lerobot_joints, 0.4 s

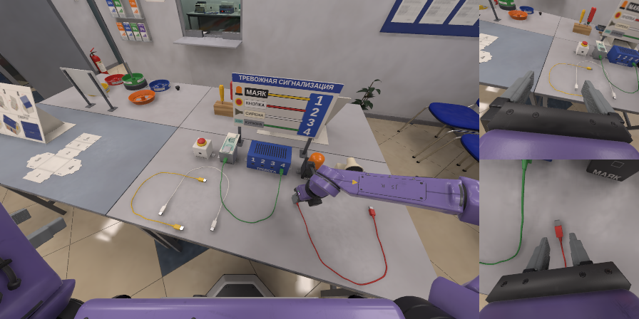R joints 123 64 39 129 57 66 38, 431 -243 874, 23 4 -97, 17 -99 0, 40. L joints 145 6 -89 142 -139 128 159, 267 471 1081, 89 -18 -43, -20 -98 -1, 94. Torso joints 744. Base. Head 0 49. Camera 128 0 1458, 66 0 -75, 0 -100 0
{"right_j1.pos": 122.7, "right_j2.pos": 63.9, "right_j3.pos": 39.0, "right_j4.pos": 129.2, "right_j5.pos": 57.0, "right_j6.pos": 66.4, "right_j7.pos": 37.7, "right_grip.pos": 42, "left_j1.pos": 145.3, "left_j2.pos": 6.2, "left_j3.pos": -89.0, "left_j4.pos": 142.1, "left_j5.pos": -139.0, "left_j6.pos": 128.2, "left_j7.pos": 159.1, "left_grip.pos": 100, "t1.pos": 744.2, "forward.pos": 0.0, "left.pos": 0.0, "turn_left.pos": 0.0, "pan.pos": 0.0, "tilt.pos": 48.7}

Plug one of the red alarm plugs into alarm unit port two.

{"right_j1.pos": 116.8, "right_j2.pos": 60.8, "right_j3.pos": 39.1, "right_j4.pos": 125.8, "right_j5.pos": 54.7, "right_j6.pos": 61.3, "right_j7.pos": 41.7, "right_grip.pos": 42, "left_j1.pos": 145.3, "left_j2.pos": 6.2, "left_j3.pos": -88.9, "left_j4.pos": 142.1, "left_j5.pos": -139.0, "left_j6.pos": 128.2, "left_j7.pos": 159.1, "left_grip.pos": 100, "t1.pos": 744.2, "forward.pos": 0.0, "left.pos": 0.0, "turn_left.pos": 0.0, "pan.pos": 0.1, "tilt.pos": 48.7}
